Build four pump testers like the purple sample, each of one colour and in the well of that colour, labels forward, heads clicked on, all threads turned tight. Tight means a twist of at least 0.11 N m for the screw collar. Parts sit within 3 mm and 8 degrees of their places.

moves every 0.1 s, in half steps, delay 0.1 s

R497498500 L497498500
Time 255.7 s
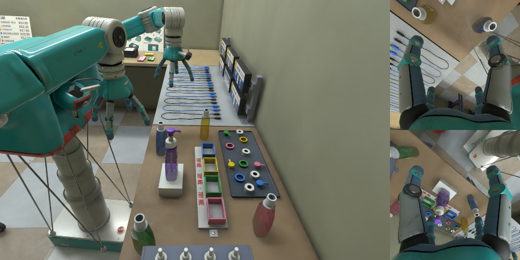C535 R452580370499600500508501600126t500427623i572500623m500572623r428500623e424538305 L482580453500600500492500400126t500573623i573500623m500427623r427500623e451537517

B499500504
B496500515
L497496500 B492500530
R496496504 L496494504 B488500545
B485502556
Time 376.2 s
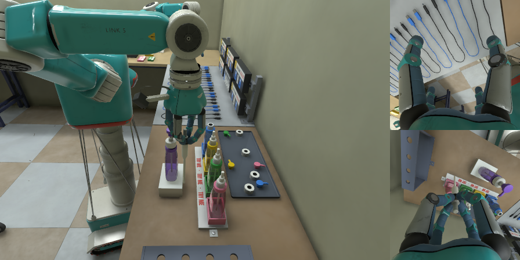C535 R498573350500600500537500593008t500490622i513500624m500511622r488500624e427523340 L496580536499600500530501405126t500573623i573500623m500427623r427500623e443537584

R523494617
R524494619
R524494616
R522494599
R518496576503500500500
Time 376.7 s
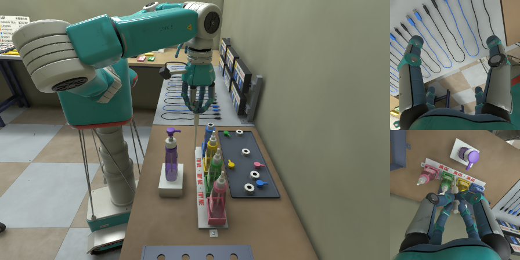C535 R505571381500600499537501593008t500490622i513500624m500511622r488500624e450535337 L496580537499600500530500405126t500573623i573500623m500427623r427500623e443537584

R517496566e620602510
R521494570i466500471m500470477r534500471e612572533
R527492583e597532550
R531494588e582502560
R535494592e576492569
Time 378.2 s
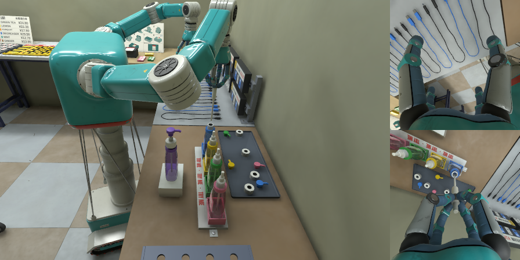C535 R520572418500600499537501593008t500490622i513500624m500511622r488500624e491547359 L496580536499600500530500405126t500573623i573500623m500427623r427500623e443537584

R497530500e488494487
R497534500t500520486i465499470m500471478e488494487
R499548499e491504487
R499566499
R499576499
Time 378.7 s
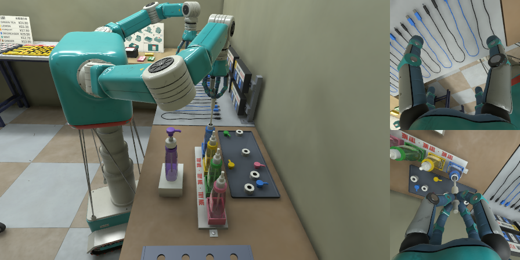C535 R519585418499600499537501593008t500490622i513500624m500511622r488500624e488548356 L496580537499600500530500405126t500573623i573500623m500427623r427500623e443537584

R499576499
R499564499
R499550499
R497542500
R497538500
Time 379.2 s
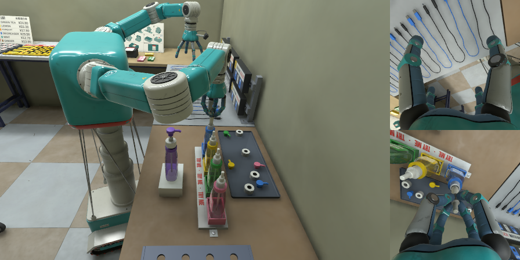C535 R519602418499600499537501593008t500490622i513500624m500511622r488500624e488554354 L496580536499600500530500405126t500573623i573500623m500427623r427500623e443537584

R499536499
R499534499
R499520499
hold
Rt500521485i467500473m500469476r534500473
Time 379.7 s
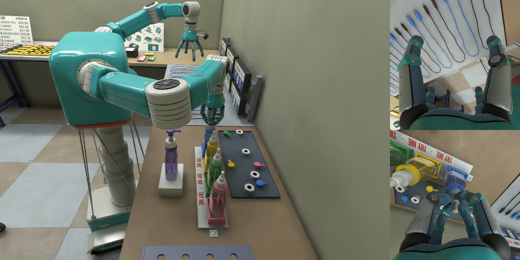C535 R519609418499600500537501593008t500490622i513500624m500511622r488500624e488557353 L496580537499600500530500405126t500573623i573500623m500427623r427500623e443537584

hold
Rt500518488i472500479m500474481r529500479
Rt500507496i488500494m500489494r512500494
Rt500499500i501500500m500501500r499500500
Rt500498500i502500500m500502500r498500500
Rt500497500i504500500m500503500r496500500
Rt500496500i505500500m500504500r495500500
Rt500489500i511500500m500512500r488500500
R499496501t500485500i514500499m500515500r485500499
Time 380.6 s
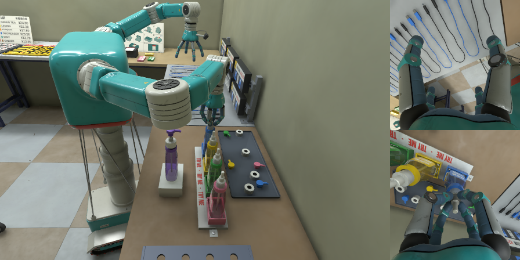C535 R519609418499600500537501593018t500485623i517500624m500515623r484500624e488557353 L496580536499600500530500405126t500573623i573500623m500427623r427500623e443537584

hold
Ri507500500
Rr497500500
hold
hold
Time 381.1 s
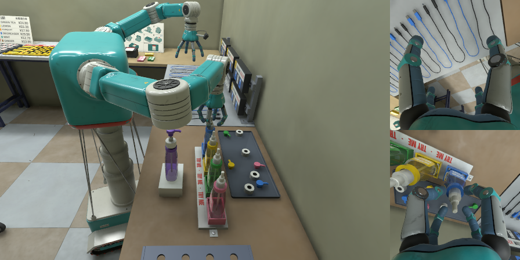C535 R519609418499600500537501593046t500471623i529500623m500530623r470500623e488557353 L496580536499600500530500405126t500573623i573500623m500427623r427500623e443537584

R499496499
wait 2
R497492500
R497470500
R499446501
R507440507
R516452518
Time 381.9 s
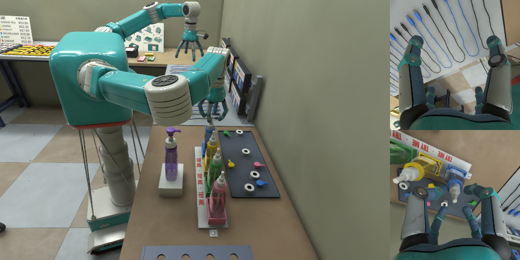C535 R520600419499600500537501593046t500471623i529500623m500530623r470500623e489554354 L496580536499600500530500405126t500573623i573500623m500427623r427500623e443537584

R541472541e536494548
R564492564
R568516568
R561540561
R558562558
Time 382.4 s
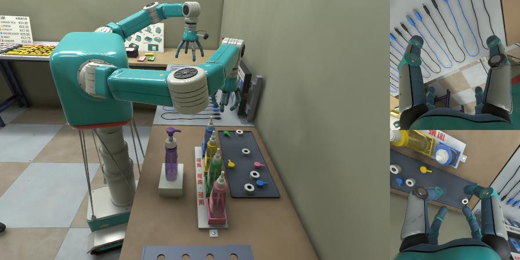C535 R536601433499600499537501593046t500471623i529500623m500530623r470500623e500557372 L496580537499600500530500405126t500573623i573500623m500427623r427500623e443537584

R561580561
R564586564
R562586562
R561584561
R560582559
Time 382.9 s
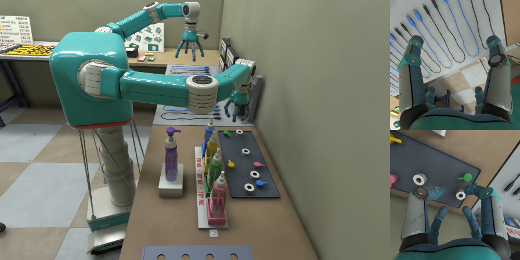C535 R553624451499600500537501593046t500471623i529500623m500530623r470500623e508570395 L496580536499600500530500405126t500573623i573500623m500427623r427500623e443537584

R546564547
R532544533
R516520515
hold
R500496500
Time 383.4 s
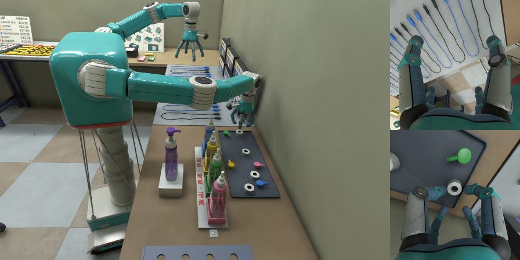C535 R561635458499600500537500593046t500471623i529500623m500530623r470500623e508576410 L496580537499600500530500405126t500573623i573500623m500427623r427500623e443537584

hold
hold
hold
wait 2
R496496498
hold
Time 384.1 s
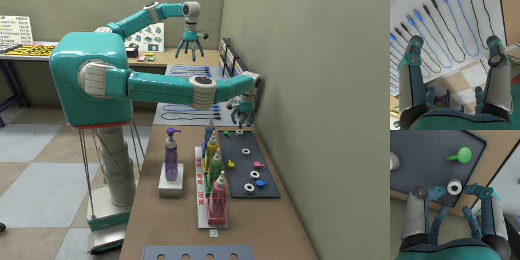C535 R561635459499600500537500593046t500471623i529500623m500530623r470500623e508576410 L496580537499600500530500405126t500573623i573500623m500427623r427500623e443537584

hold
hold
R497514497
R496532496
R497538497
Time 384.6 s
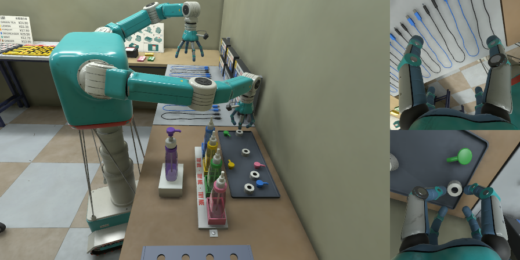C535 R561639458499600500537500593046t500471623i529500623m500530623r470500623e508578409 L496580536499600500530500405126t500573623i573500623m500427623r427500623e443537584

R499532499
R497528500
R499524501e496508504
R499512499e500502506
R499502499
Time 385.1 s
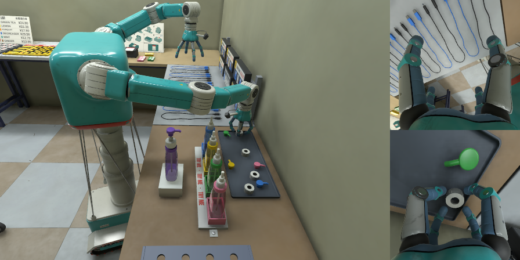C535 R561646458499600500537500593046t500471623i529500623m500530623r470500623e507581411 L496580537499600500530500405126t500573623i573500623m500427623r427500623e443537584

hold
hold
Rt500503500i495500499m500497500r504500500
Rt500504500i494500499m500496500r505500500
Ri495500500
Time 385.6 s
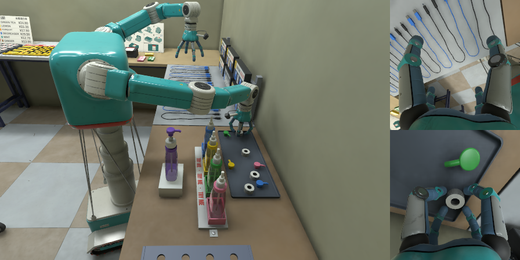C535 R561647458499600500537500593041t500473623i526500623m500528623r473500623e507581411 L496580537499600500530500405126t500573623i573500623m500427623r427500623e443537584

Rt500504500i496500500m500496500r505500500
Rt500504500i496500500m500496500r505500500
Ri495500500m500496500r505500500
Rt500504500m500496500r505500500
Rt500504500i501500500m500496500r501500500
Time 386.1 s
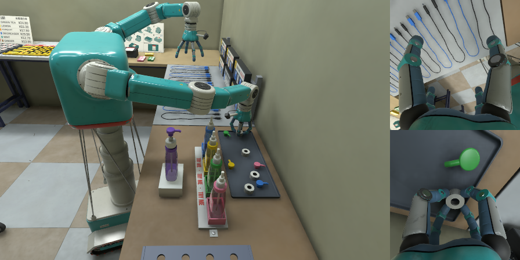C535 R561647458499600500537500593031t500478623i522500624m500523623r478500624e507581411 L496580536499600500530500405126t500573623i573500623m500427623r427500623e443537584

Rt500499500i498500499m500499500r502500499
Rt500509496i483500493m500486494r516500493
Rt500519490i470500483m500473484r529500483
Rt500525485i464500475m500466476r536500475
R499492501501498499500m500467477
R497474500501490499500m500468478
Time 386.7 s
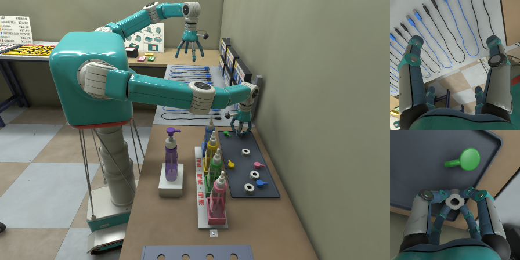C535 R561646458499600500537500593026t500480622i520500622m500520622r480500623e507581411 L496580536499600500530500405126t500573623i573500623m500427623r427500623e443537584

R496452496500480500500
R487440485500458500500t500523486
R473436476500438500500
R462430464499420499500
R454424455499408499500e497456419
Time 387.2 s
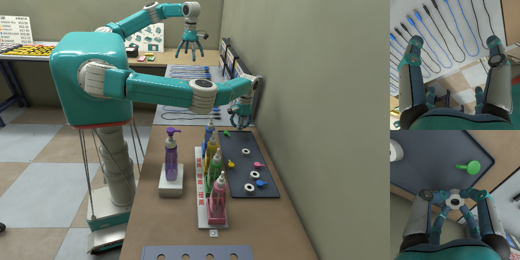C535 R557633454500600501499499600026t500481622i520500622m500520622r480500623e508573398 L496580536499600500530500405126t500573623i573500623m500427623r427500623e443537584

R450422451499404501500e491452422
R448422452499402501500
R450422454499402501500
R448422452499402501500
R448422452499402501500
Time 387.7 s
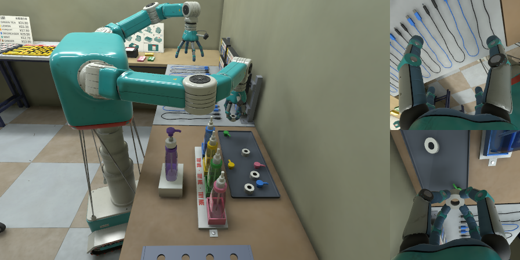C535 R543613441500600500420500560026t500481622i520500622m500520622r480500623e504562378 L496580536499600500530500405126t500573623i573500623m500427623r427500623e443537584

R449424450499402501500
R444430445500400503500e467464440
R440436443500402503500e462466437
R439444442500404500500e459472440
R439456442500410500500
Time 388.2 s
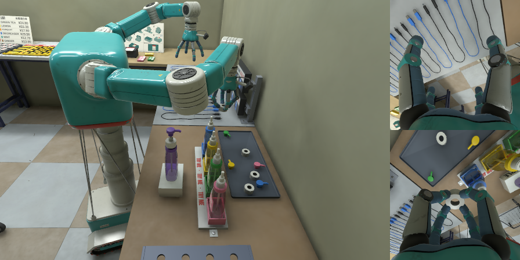C535 R528594427500600500404500472026t500481622i520500622m500520622r480500623e494553362 L496580536499600500530500405126t500573623i573500623m500427623r427500623e443537584

R453468454500432500500
R467478470499454501500
R485490487499476501500
R496496496
hold
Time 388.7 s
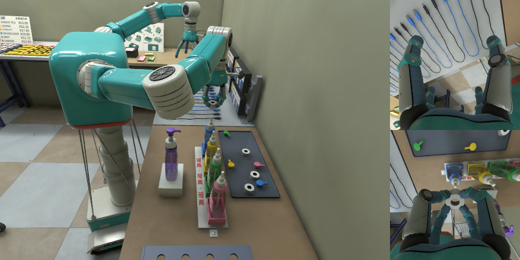C535 R519588418500600499428500431026t500481622i520500622m500520622r480500623e488551355 L496580537499600500530500405126t500573623i573500623m500427623r427500623e443537584

hold
R500524500500490500500
R500550500500480500500
R500566500500474500500
R500568500500472500500
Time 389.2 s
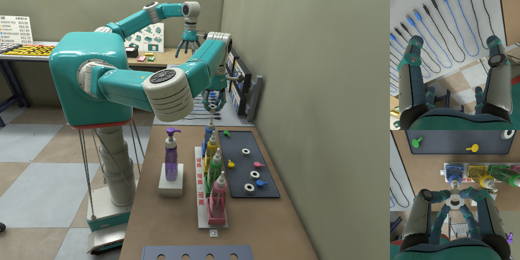C535 R519596418500600500435499424026t500481622i520500622m500520622r480500623e488554354 L496580536499600500530500405126t500573623i573500623m500427623r427500623e443537584

R499554499500480500500
R497536500500490500500
R497528500
R497524500
R499512499
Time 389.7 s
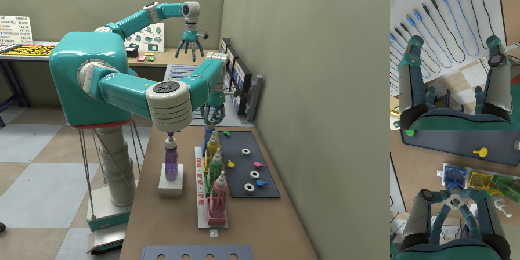C535 R519609418499600499445499417026t500481622i520500622m500520622r480500623e488559353 L496580537499600500530500405126t500573623i573500623m500427623r427500623e443537584

hold
hold
hold
R499502499500534500500t500520488i470500480m500472483r531500480e499496499
R499502499500570500500t500517490i473500483m500475486r528500483
R499502499500594500500t500516492i475500486m500477488r525500486
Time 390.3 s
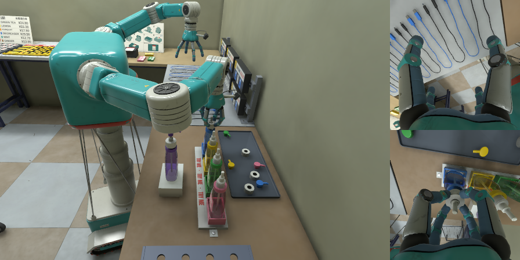C535 R519610418500600500431500427026t500481622i520500622m500520622r480500623e488558353 L496580537499600500530500405126t500573623i573500623m500427623r427500623e443537584

R499502499500610500500t500515492i477500487m500479489r524500487 L499498499
R499502499500616500500t500514493i478500488m500480490r523500488e500492503
R499502499500616500500t500513494i479500489m500481491r522500489
R499502499501618501500m500482492r521500490
R499502499501618501500t500512494i479500490
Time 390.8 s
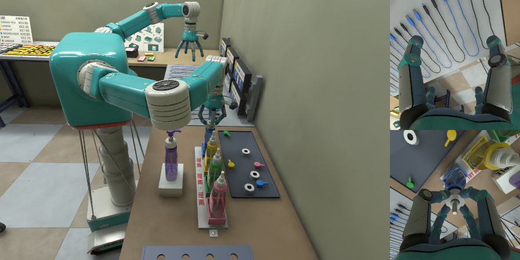C535 R519610418500600500402500520027t500480622i520500623m500520622r480500623e488557353 L496580536499600500530500405126t500573623i573500623m500427623r427500623e443537584

R499502499500618500500i480500490m500483492r520500490
R497502500500618500500
R497502500500618500500e499492499
R499502499500618500500
R499502499500618500500
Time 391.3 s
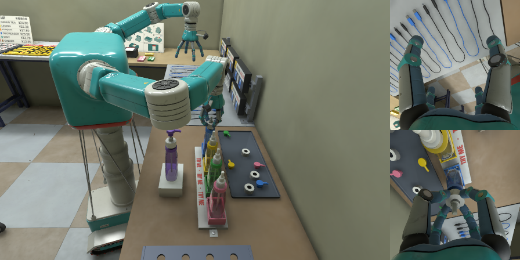C535 R519610418500600500472500596027t500480622i520500623m500520622r480500623e488556353 L496580536499600500530500405126t500573623i573500623m500427623r427500623e443537584

R500502500501618501500
R500502500501618501500
R497502500500618500500
R497502500500616500500e500490503
R500502500500616500500
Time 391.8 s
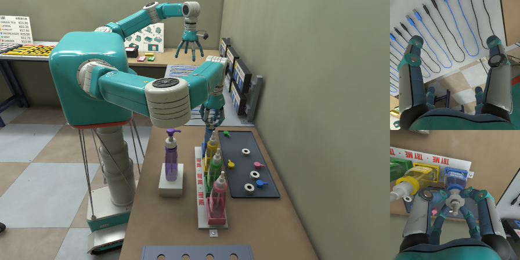C535 R519610418500600500572500569027t500480622i520500623m500520622r480500623e488555353 L496580536499600500530500405126t500573623i573500623m500427623r427500623e443537584

R500500500500618500500
R499500499501618501500
R499502499501618501500
R499502499500616500500i481500490
R499500499500616500500
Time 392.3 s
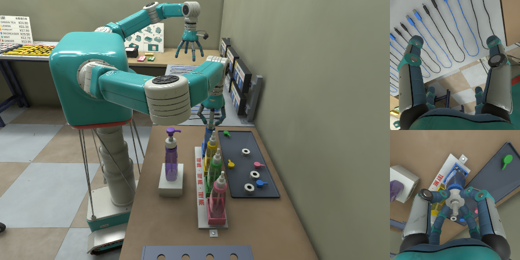C535 R519610418499600500595501468027t500480622i520500623m500520622r480500623e488554353 L496580536499600500530500405126t500573623i573500623m500427623r427500623e443537584

R499500499500618500500e500492503
R499502499500618500500
R499500499500614500500
R499500499500604500500
R499500499500584500500
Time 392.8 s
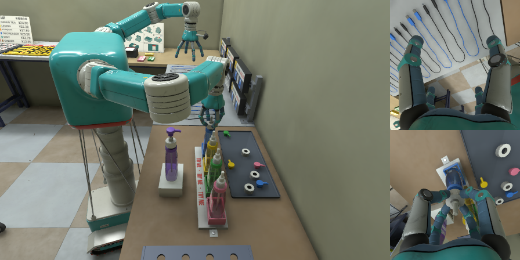C535 R519610418499600500518500402027t500480622i520500623m500520622r480500623e488553353 L496580536499600500530500405126t500573623i573500623m500427623r427500623e443537584

R499500499500550500500
R499500499500518500500
hold
hold
Rt500506498i490500496m500491497r510500496
Rt500499500i499500500m500499500r501500500
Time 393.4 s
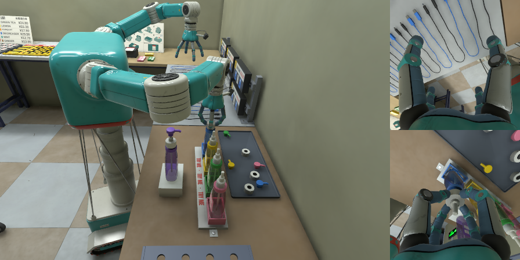C535 R519610418499600500487500401030t500479622i521500623m500521623r479500623e487553353 L496580536499600500530500405126t500573623i573500623m500427623r427500623e443537584

Rt500499500i501500500m500501500r499500500
Rt500498500i502500500m500503500r498500500
Rt500497500i503500500m500504500r497500500
Rt500497500i503500500r497500500
Ri503500500m500502500r497500500
Rt500498500i503500500m500501500r497500500
Rm500501500
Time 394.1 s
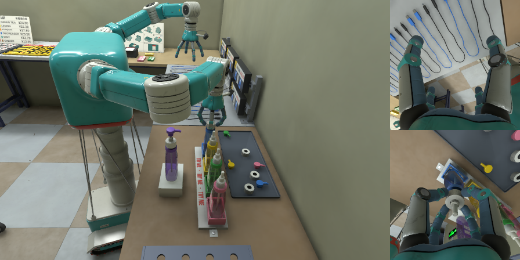C535 R519611418499600500487499401037t500475622i525500623m500525623r475500623e488553353 L496580536499600500530500405126t500573623i573500623m500427623r427500623e443537584

Rm500502500
R500498500500482500500t500499501i501500500
R499498501500450500500
R497498500500420500500
R497498500501400499500e497498497
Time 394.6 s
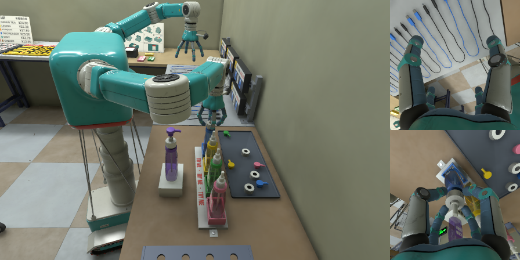C535 R519611418499600499522500402041t500473623i527500623m500527623r473500623e488554353 L496580536499600500530500405126t500573623i573500623m500427623r427500623e443537584

R499498499501390499500
R499496499500384500500
R499498499499384499500
R499498501500384500500
R499498501500384500500
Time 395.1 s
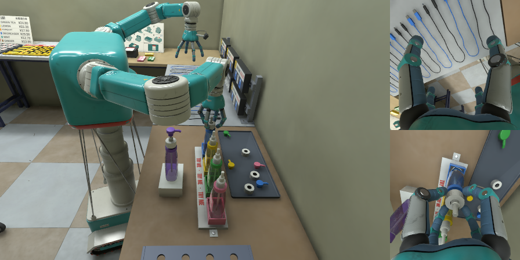C535 R519611418499600500596501472041t500473623i527500623m500527623r473500623e488555353 L496580536499600500530500405126t500573623i573500623m500427623r427500623e443537584

R499498501500386500500e501500501
R499500499499384499500
R499498499499384499500
R497498500500384500500
R497498500499384501500
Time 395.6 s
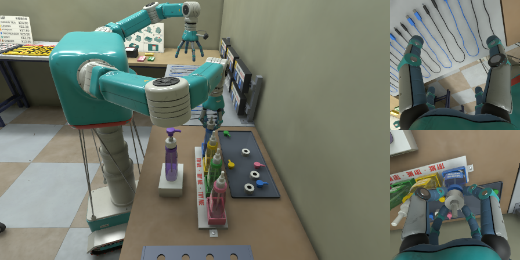C535 R519611418500600500569500572041t500473623i527500623m500527623r473500623e488556353 L496580536499600500530500405126t500573623i573500623m500427623r427500623e443537584

R499498499500384500500
R499498499500384500500e500502500
R499498499500384500500
R499498501500386500500
R499498501499386499500
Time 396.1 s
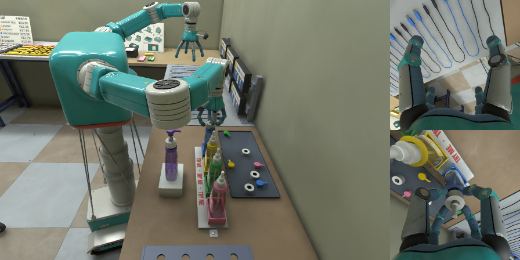C535 R519611418499600500468500595041t500473623i527500623m500527623r473500623e488557353 L496580536499600500530500405126t500573623i573500623m500427623r427500623e443537584

R499498499499384499500e499496499
R497498500500384500500
R497498500500386500500
R499498499500384500500
R499498499500384500500
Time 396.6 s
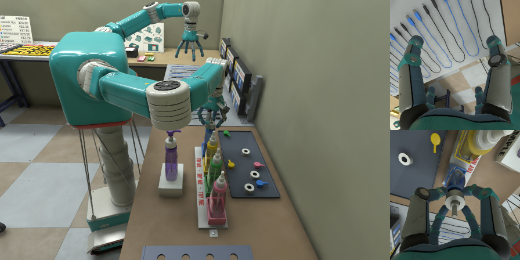C535 R519611418499600500401500516041t500473623i527500623m500527623r473500623e488558353 L496580536499600500530500405126t500573623i573500623m500427623r427500623e443537584

R497498500500384500500
R497498500500384500500
R500498500500392500500
R500498500500406500500e500498500
R497498500500434500500
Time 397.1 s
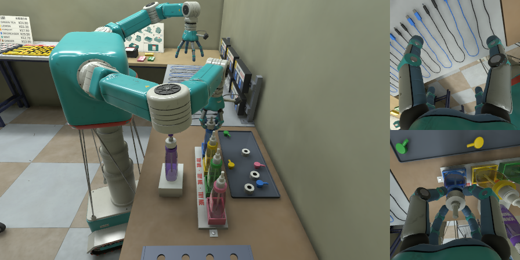C535 R519612418499600500435499424041t500473623i527500623m500527623r473500623e488559353 L496580536499600500530500405126t500573623i573500623m500427623r427500623e443537584

R497496500500470500500
hold
hold
Rt500505500i496500500m500497500r505500500
Rt500506500i495500500m500496500
Rt500506500r506500500
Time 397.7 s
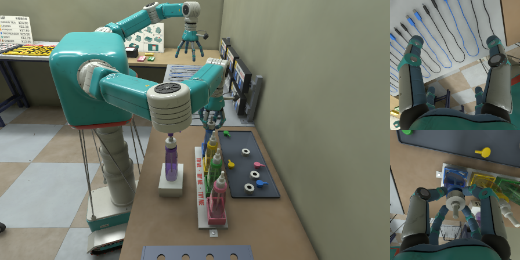C535 R519612418499600500445499416037t500476623i526500623m500526623r475500623e488559353 L496580536499600500530500405126t500573623i573500623m500427623r427500623e443537584

Rt500506500i495500500m500496500r506500500
Rt500506500i495500500m500496501r506500500
Rt500501500i499500500m500498501r501500500
Rt500506497i492500497m500493497r509500496
Rt500511494i485500493m500485493r516500492
R499500499500506500500t500515492i479500490m500480490r521500489
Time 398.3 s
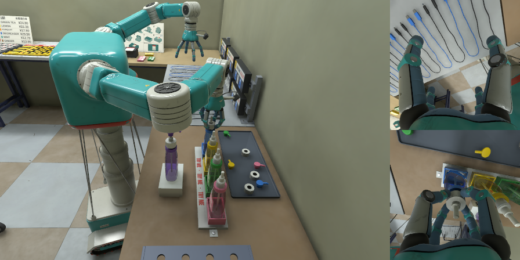C535 R519612418499600500445499416028t500481623i522500623m500522623r480500623e488559353 L496580536499600500530500405126t500573623i573500623m500427623r427500623e443537584

R499498499501534499500i480500490
R499498499501566499500
R497498500500592500500
R497498500500608500500
R500498500500614500500
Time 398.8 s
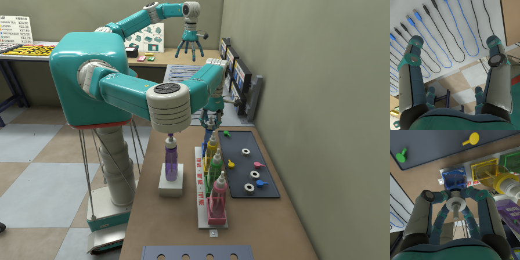C535 R519612418500600500405500468027t500482623i521500623m500522623r481500623e488559353 L496580536499600500530500405126t500573623i573500623m500427623r427500623e443537584

R499498499500614500500e501492504
R497498500500616500500
R497498500500616500500
R499498499500616500500
R499498499500616500500
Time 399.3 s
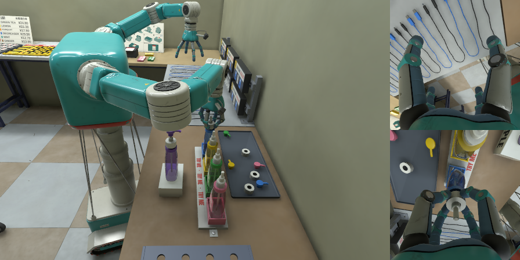C535 R519612418500600500427500568027t500482623i521500623m500522623r481500623e488558353 L496580536499600500530500405126t500573623i573500623m500427623r427500623e443537584

R499498501500616500500
R499498501500616500500e500492500
R499500499500616500500
R499500499501616499500
R499500499503616500500
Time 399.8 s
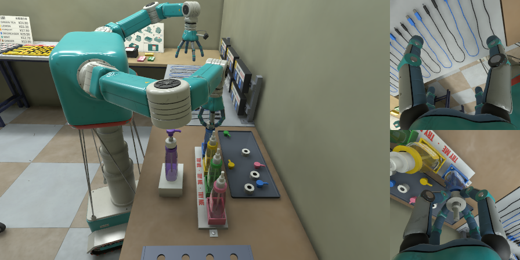C535 R519612418500600499527501596027t500482623i521500623m500522623r481500623e488557353 L496580536499600500530500405126t500573623i573500623m500427623r427500623e443537584

R499500499501616501500
R497500500500616500500e501492504
R499498501500614500500
R499498501500614500500
R500500500500616500500
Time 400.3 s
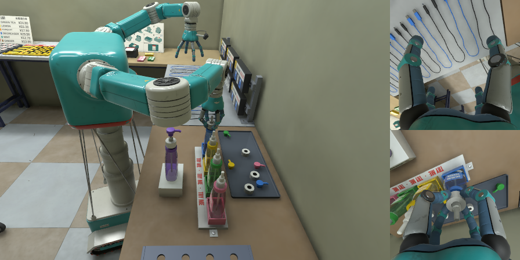C535 R519612418499600499598501520027t500482623i521500623m500522623r481500623e488556353 L496580536499600500530500405126t500573623i573500623m500427623r427500623e443537584

R499500499501616499500
R499500499501614499500
R499500499500616500500e499494499
R500498500500616500500
R500498500501616499500
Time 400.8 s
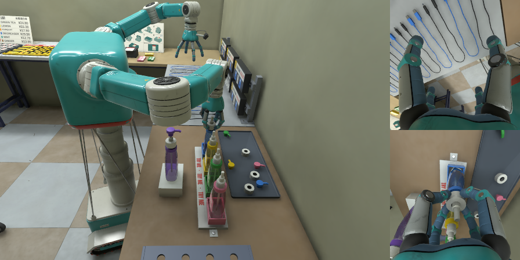C535 R519612418499600499563500423027t500482623i521500623m500522623r481500623e488555353 L496580536499600500530500405126t500573623i573500623m500427623r427500623e443537584

R497500500501614499500
R497500500500600500500
R499498499500582500500
R499498499500548500500
R499498499500518500500
